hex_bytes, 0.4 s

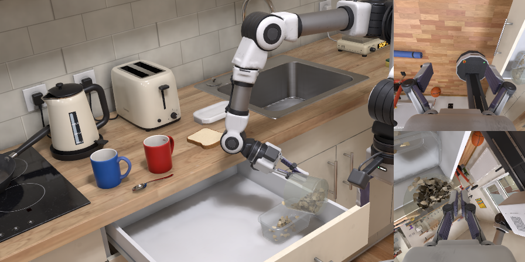R 219 765 1237, 83 50 -25, 50 -49 71, 5. L 284 560 749, 0 100 0, -59 0 81, 96. Camera 767, -4 43 90, 99 10 0

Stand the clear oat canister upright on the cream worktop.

8707F978E73C64D75CFFF803806801800800800000
